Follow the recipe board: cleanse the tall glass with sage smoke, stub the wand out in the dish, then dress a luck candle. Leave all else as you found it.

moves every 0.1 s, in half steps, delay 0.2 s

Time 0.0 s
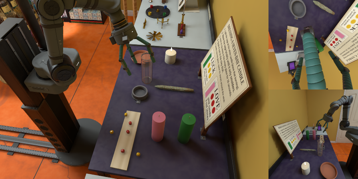C549 R501657417537587467564503577128e424577416

hold
B505500500
B517500500
B530500500
B534500500
B523500500
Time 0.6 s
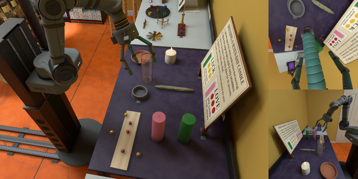C549 R505657416537587467564502577128e427577415

hold
hold
hold
hold
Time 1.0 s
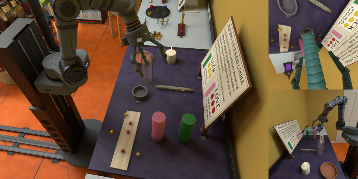C549 R515658414536587467564503577128e437577414

hold
hold
hold
R497502510504502500474
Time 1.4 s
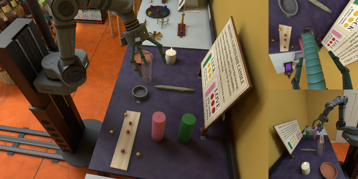C549 R514658415537587467564503577128e436577414

R499510522508506497500
R496512537516510496500
R492514549524510495500
R489516564530512495500
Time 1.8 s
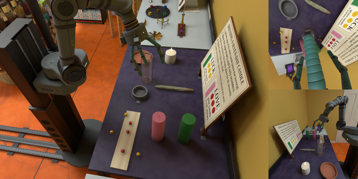C549 R513658417537587468566500575120e436577414

R488518574530514495500
R490520588524516497500
R489522598518520500500
R489522598510524501500
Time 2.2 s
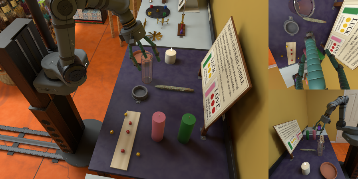C549 R511662432538591483573481566102e435576414

R488520592504526502500
R489514582500524502500
R490512570498520502500
R494516555496514502500
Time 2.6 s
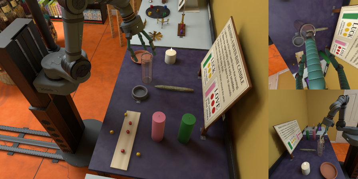C549 R509666450535592483583478552102e442578426

R499518540496510502500
R501518522
R503516508500502500500
R502510500
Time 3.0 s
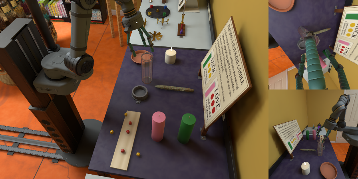C549 R508670464531592476589481541102e449580439

hold
hold
hold
R502514498
R506526495
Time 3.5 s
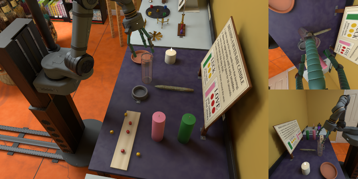C549 R508672464531592476589481541102e450581440

R511536493
R513538492
R511532493
R507522493
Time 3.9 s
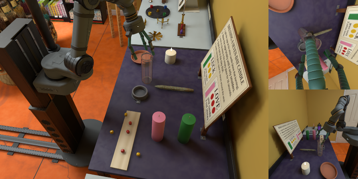C549 R510676463531592476589481541102e452582441

R506518495
R504514498
R504508500
hold
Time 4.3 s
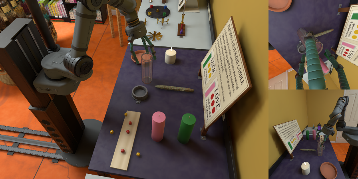C549 R511682461531592476589481541102e454584442

hold
R500500500502500500460
R500500500502500500460
R500500498500500500460
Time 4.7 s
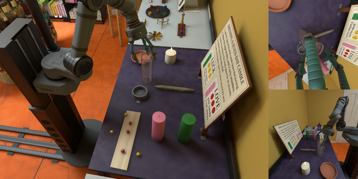C549 R512683461531592476589481541102e455584443

R500500500500500500460
R500500500500500500462
hold
hold
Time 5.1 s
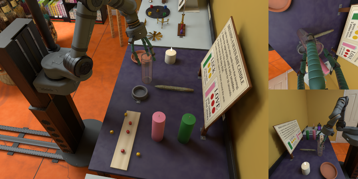C549 R512683461531592477589480541086e454584442

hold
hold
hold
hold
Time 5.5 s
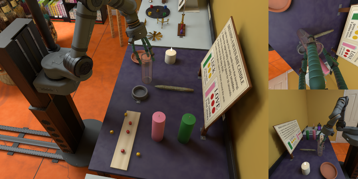C549 R512683461531592477589480541073e454584442

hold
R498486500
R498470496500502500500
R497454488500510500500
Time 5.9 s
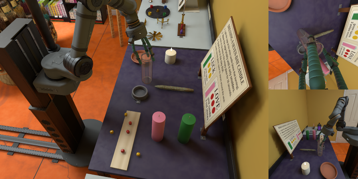C549 R512683461531592477589480541073e454584442

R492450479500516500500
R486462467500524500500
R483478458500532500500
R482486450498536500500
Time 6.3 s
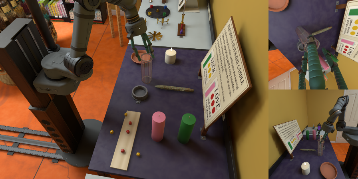C549 R511675459529592475592480535074e452582439

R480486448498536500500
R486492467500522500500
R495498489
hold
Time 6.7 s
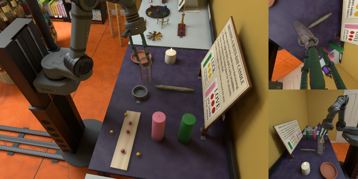C549 R507671449523592469597480511053e450580435

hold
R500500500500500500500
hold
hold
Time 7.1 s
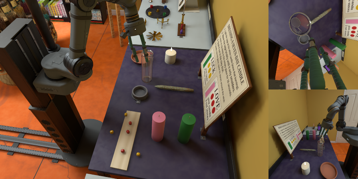C549 R506670448522592468598480508053e450580434

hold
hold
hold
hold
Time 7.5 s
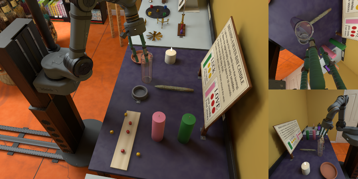C549 R506670447522592468598480508053e450580434

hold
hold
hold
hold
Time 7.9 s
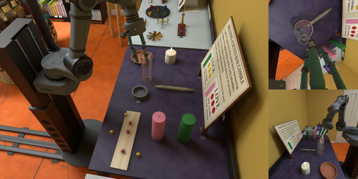C549 R506670447522592468598480508053e450580434

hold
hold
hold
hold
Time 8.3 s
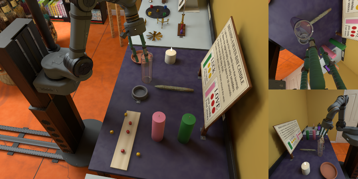C549 R506670447522592468598480508053e450580434

hold
R502496500506506497540
R502492502511512493540
R504488502519516490540
R504488504523520489540
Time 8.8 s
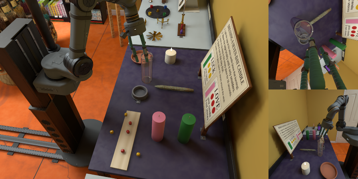C549 R506670448522593469598479506053e449580434

R505490506527522489537
R505494509529520489500
R503498512529520489500
R504502514527522491500
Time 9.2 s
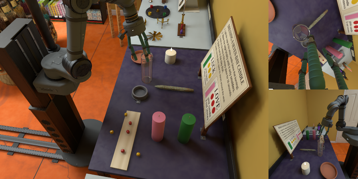C549 R507668448525594479596472491076e445578427

R502506520528524495500
R503508524526524497500
R503508524522526499500
R501508524520530502500
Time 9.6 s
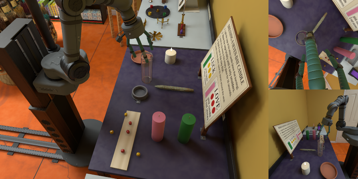C549 R508668452531595496589470467100e441577422

R501506526518532502500
R501506524517530504500
R501504524515528504500
R500506520513526505500
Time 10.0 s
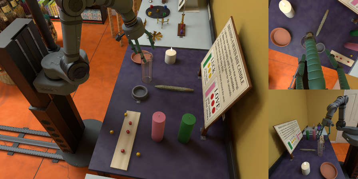C549 R508670457531595503579477444100e442578422

R500510516508518503500
R501510510504510502500
R500506504
hold
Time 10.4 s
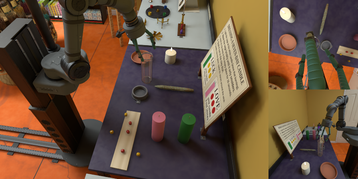C549 R509671461529596506568485428100e444578424

hold
hold
R502512502
R506524503
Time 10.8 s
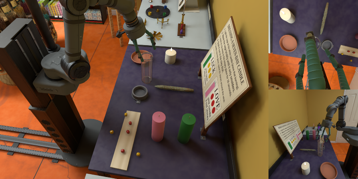C549 R509672462529596507567485427100e444578424

R510532503
R510534503
R508530501
R506522501
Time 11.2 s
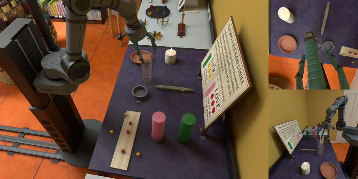C549 R510677462528596507567485427100e447579426

R504518502
R504514502
hold
R502502500
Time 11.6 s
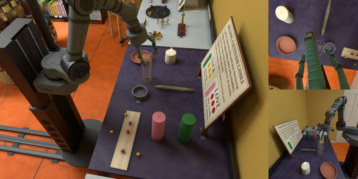C549 R511682463528596507567485427100e450581428

R500500500500500500460
R500500500500500500460
R500500502500500500460
R500500500500500500460
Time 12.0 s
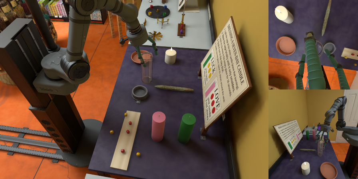C549 R512683463528596507567485427100e450581428

R500500500500500500463
hold
hold
hold
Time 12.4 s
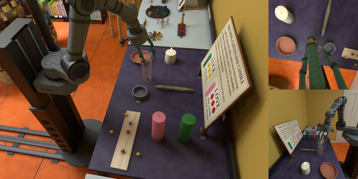C549 R512683463528596506566485427072e450581428

hold
hold
hold
hold
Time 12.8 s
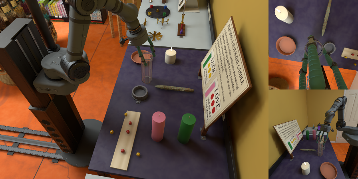C549 R512683463528596506567485427070e450581428

R500486500
R500472498
R497456490502504500500
R491448477502508500500
R485456455500516500500
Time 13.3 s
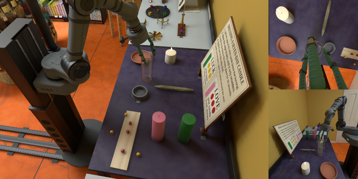C549 R512680463528596506567485427070e449580428

R479472438500522500500
R473482427500524500500
R473484423500524500500
R474488429498522500500
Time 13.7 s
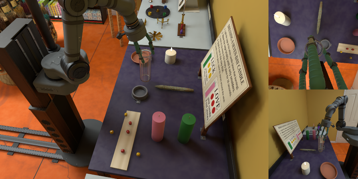C549 R509672454529596504558486420070e442578421

R477494438498522500500
R480498452500518500500
R484500462500512500500
R489504475500508500500
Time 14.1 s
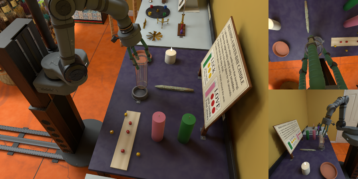C549 R503669439529596499544485411070e434576413

R492508487
R498504496
hold
hold
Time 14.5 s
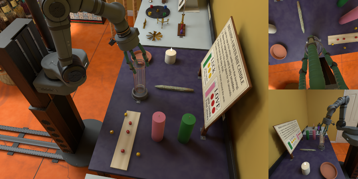C549 R500670433529596497538486408070e431576411

hold
R498506500498500502500
R498514502
R498518502498500500500
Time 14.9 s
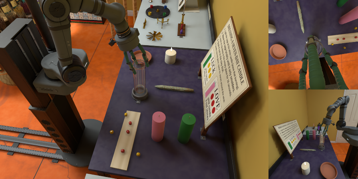C549 R500671433529596497538486409070e431576411

R498516500498500500500
R498516500
R500520500
R500522500
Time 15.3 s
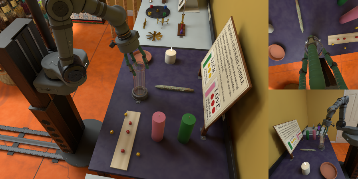C549 R500674433529596496538485409070e433576412

R500522500
R498518500
R498512500
hold
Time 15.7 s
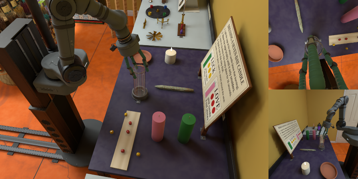C549 R500680433528596496538485409070e435576413

hold
hold
R500502500500500500519
hold
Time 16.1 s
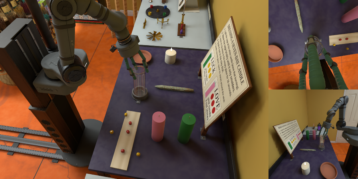C549 R500681433529596496538485409070e436576414

R500502500
hold
hold
hold
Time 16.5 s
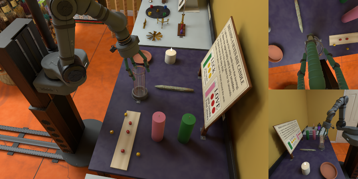C549 R500681433529596496538485409085e436576414

R500498500
R496484500
R492466501
R494446501502504500500
R506434501504510500467
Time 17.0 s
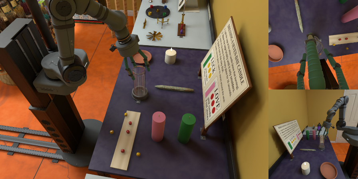C549 R499679433529596496538485409089e435576413

R540444501506518497500
R577466501508522497500
R601500502510524497500
R607526502510522497500
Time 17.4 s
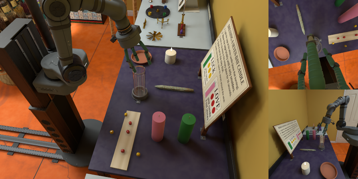C549 R504667433530595496529487405078e431576411

R607542502506518497500
R603550504506514499500e599540523
R599556507506514501500
R597562503504516504500
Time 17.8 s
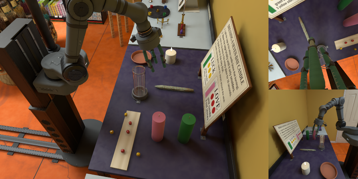C549 R526672434529596498515493401056e450580418

R591566506505520507500
R587574506505522511500
R583578507506522513500
R579582505504522514500
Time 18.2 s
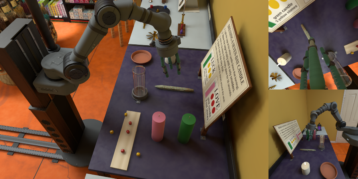C549 R546686435523597498502498400056e473592423

R569580504503520512500
R557574506501516508500
R545562503501512506500
R532552502500508504500
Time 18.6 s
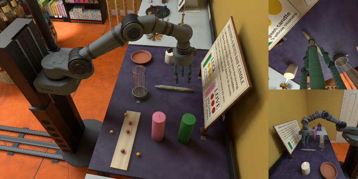C549 R560700435512599499488500401056e495612429

R520540502
R512528501500502498500
R506512499
R502504500
